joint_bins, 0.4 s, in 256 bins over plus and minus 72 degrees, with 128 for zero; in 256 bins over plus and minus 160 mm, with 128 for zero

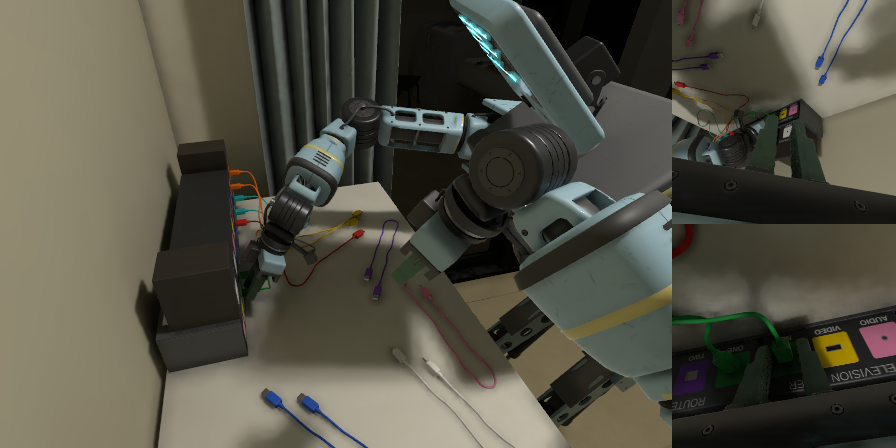R joints 132 25 -114 79 74 -56 64, 703 -154 829, 51 0 -86, 0 100 0, 28. L joints 132 48 -62 112 -77 91 -165, 488 159 1092, 30 -41 -86, 80 60 -1, 14. Torso joints 323. Base. Camera 667 521 1433, -19 -81 -56, -97 25 -2

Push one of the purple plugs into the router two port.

130 131 128 134 128 126 129 81 128 128 128 128 128 128 128 33 128 128 128 128
